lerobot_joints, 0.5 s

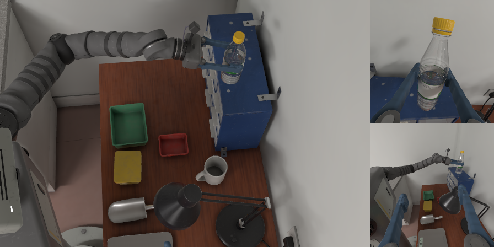R joints 36 49 36 140 -86 105 -31, 281 -217 1312, 34 91 -24, 94 -32 12, 124. L joints 66 49 -49 99 -142 46 14, 755 221 1204, 89 -40 -21, -41 -91 0, 55. Camera 277 -429 2350, 20 40 -90, 92 -39 3
{"right_j1.pos": 36.5, "right_j2.pos": 49.4, "right_j3.pos": 35.7, "right_j4.pos": 140.0, "right_j5.pos": -86.2, "right_j6.pos": 104.5, "right_j7.pos": -30.6, "right_grip.pos": 100, "left_j1.pos": 66.0, "left_j2.pos": 49.2, "left_j3.pos": -49.4, "left_j4.pos": 99.2, "left_j5.pos": -142.3, "left_j6.pos": 46.0, "left_j7.pos": 13.7, "left_grip.pos": 44}

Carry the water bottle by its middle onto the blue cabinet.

{"right_j1.pos": 36.4, "right_j2.pos": 49.3, "right_j3.pos": 35.8, "right_j4.pos": 140.0, "right_j5.pos": -86.2, "right_j6.pos": 104.6, "right_j7.pos": -30.7, "right_grip.pos": 100, "left_j1.pos": 64.7, "left_j2.pos": 44.2, "left_j3.pos": -49.6, "left_j4.pos": 91.4, "left_j5.pos": -146.6, "left_j6.pos": 43.2, "left_j7.pos": 14.2, "left_grip.pos": 37}
